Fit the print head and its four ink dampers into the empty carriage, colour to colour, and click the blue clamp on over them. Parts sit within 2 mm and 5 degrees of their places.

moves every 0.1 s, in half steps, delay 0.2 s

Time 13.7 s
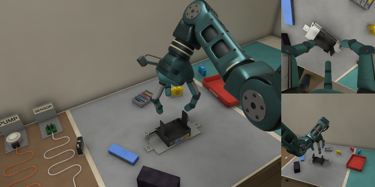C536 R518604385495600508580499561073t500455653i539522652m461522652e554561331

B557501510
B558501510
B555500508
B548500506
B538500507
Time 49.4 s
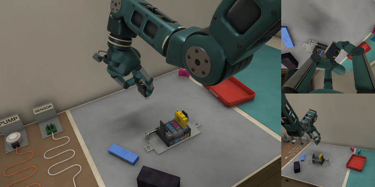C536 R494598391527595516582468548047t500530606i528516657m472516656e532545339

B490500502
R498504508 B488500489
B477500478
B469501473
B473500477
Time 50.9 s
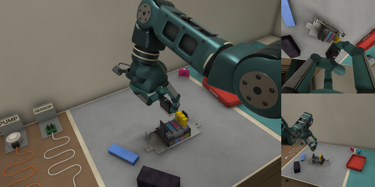C536 R510598374528595515583469546047t500530606i528516657m472516656e546545321

R498516506
R499526502
R500526500
R499522502
R499514504
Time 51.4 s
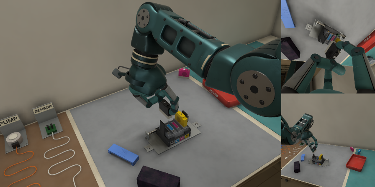C536 R509602375528595515583469546047t500530606i528516657m472516656e546545321

hold
hold
R501500498
hold
R502498494
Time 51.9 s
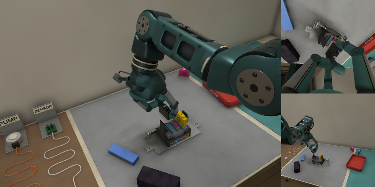C536 R509605376528595515583469546047t500530606i528516657m472516656e546545321

R502498492
R501506496
R500516500
R500524500
R500532500
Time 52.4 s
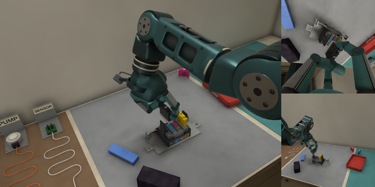C536 R510605374528595515583469546047t500530606i528516657m472516656e547545320

R500534500
R500530500
R500526500
R500522500
R500518500
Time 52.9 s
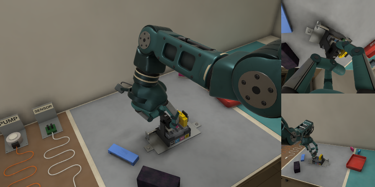C536 R510613375528595515583468546047t500530606i528516657m472516656e546545321

R500516500
R501518498
R499520497
R499518497
R501516498
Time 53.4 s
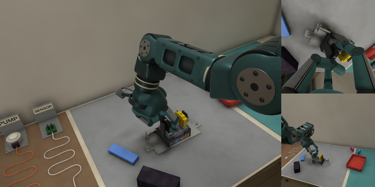C536 R510617375528595515583468546047t500530606i528516656m472516656e545544322

hold
R501512498498500499500
R501506498
R501502498
R501500498
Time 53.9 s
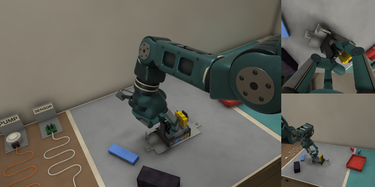C536 R509619375528595516583467546047t500530606i528516656m472516656e545544322

hold
hold
hold
Ri500500499m500500499
Ri515508500m485509500
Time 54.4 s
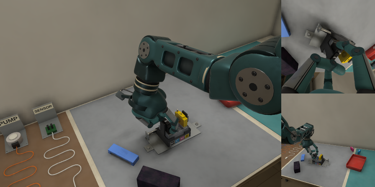C536 R509618375528595515583468546047t500530606i528516656m472516656e545544322

Ri520511499m480512499
Ri518510499m483510499
R500500500i501501498m499500498
Ri493496498m507496498
Ri491495498m508495498
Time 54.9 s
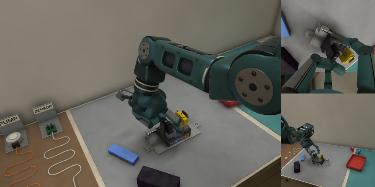C536 R510619374528595515583468546075t500530606i547527656m454527656e545544322

Ri495497498m505497498
hold
hold
R500484500
R500464500
R501446496
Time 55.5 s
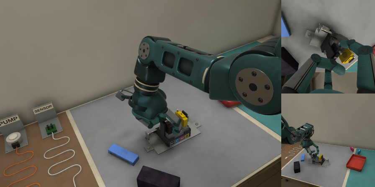C536 R510619374528595515583468546060t500530606i537521653m463521653e545544322

R502438486499494502500
R503450453497474503500
R505474420496456505500
R508490412494452504500
R506498422494456504500
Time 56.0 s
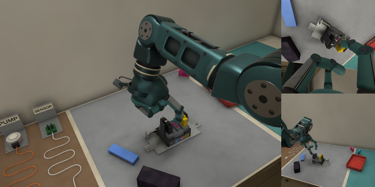C536 R510605370525595516579470554060t500530606i537521653m463521653e548547317

R505502445494466504500
R503502465495478503500
R501502484498490499500
hold
hold
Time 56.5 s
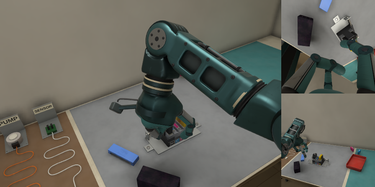C536 R511604352514597520556475579060t500530606i537521653m463521653e555553305

hold
hold
B500500493
B501500481
B503500466
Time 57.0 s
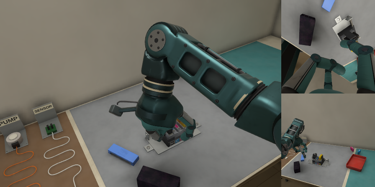C536 R511604351515597520555475579060t500530606i537521653m463521653e555553304

B504500455
R501500503 B505500445
B506500437
R502500501 B506500430
R502500501 B506500427
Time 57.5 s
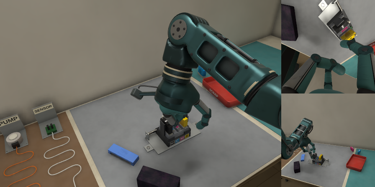C536 R524604363518597517567475570060t500530606i537521653m463521653e559553309

B506500426
B506500428
B506500432
B505500438
B504500447
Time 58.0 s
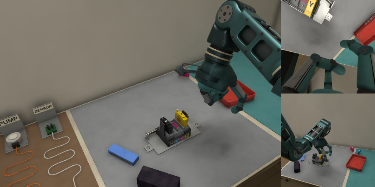C536 R552604379522597512584475548060t500530606i537521653m463521653e570553317

B503500459
B503500471
B502500484
R496500499 B503500495
B510500502
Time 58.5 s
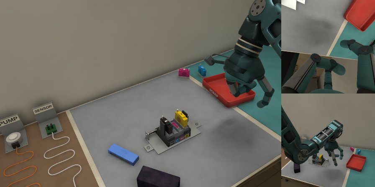C536 R570604384523597508591475534060t500530606i537521653m463521653e579553320

B523500506
B536500509
B546500511
B554501513
R500502506 B560501514
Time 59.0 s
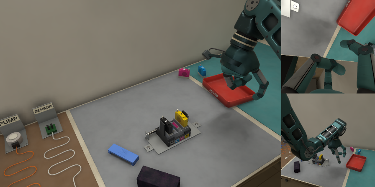C536 R569604394523597509590475535060t500530606i537521653m463521653e579553329

B562501513
B562501512
B559501512
B554500510
B546500509
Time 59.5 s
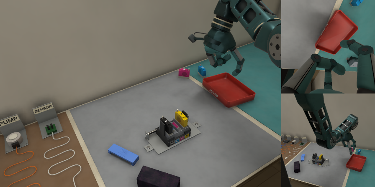C536 R564604428523597510588475540060t500530606i537521653m463521653e578553362

B536500509
B524500507
B511500503
hold
hold
